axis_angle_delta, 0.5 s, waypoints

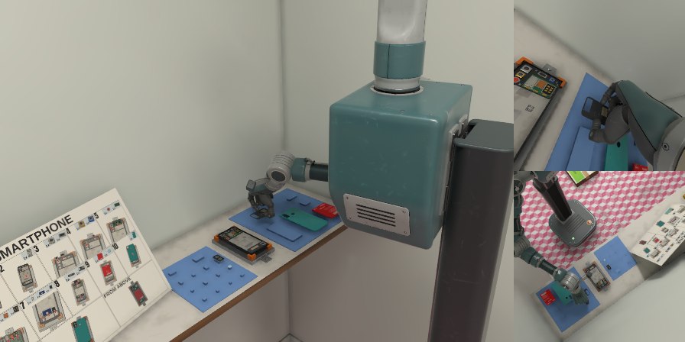R 565 -339 889, -3 -6 -100, 95 -31 -1, 21, tips 17 22 107, 17 71 108, 6 45 64, -10 42 57, -22 41 52. Base. Camera -190 711 1630, 54 -74 -41, -82 -57 -5

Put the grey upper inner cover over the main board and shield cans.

position: 2.7 10.4 -0.2; rotation: 0.13 -0.01 -0.99 0.9; gripper: 0.6; thumb: 0.0 0.4 -0.1; index: 0.1 -0.5 -0.1; middle: 0.0 0.0 0.0; ring: 0.0 0.0 0.0; little: 0.1 -0.1 0.1
base: 0.0 0.0 0.0
